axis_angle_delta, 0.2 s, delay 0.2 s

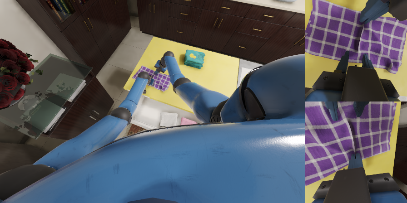R 666 -248 843, 24 31 -92, 63 67 39, 2. L 581 -163 839, 34 -28 -90, -67 -74 -2, 42. Base. Camera 62 -18 1637, 40 -13 -91, -31 -95 0

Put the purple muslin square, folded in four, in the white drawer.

right position: 0.0 0.0 0.0; gripper: 0.4
left position: -0.1 0.1 0.9; rotation: 0.71 0.71 0.05 1.5; gripper: 4.2
base: 0.0 0.0 0.0
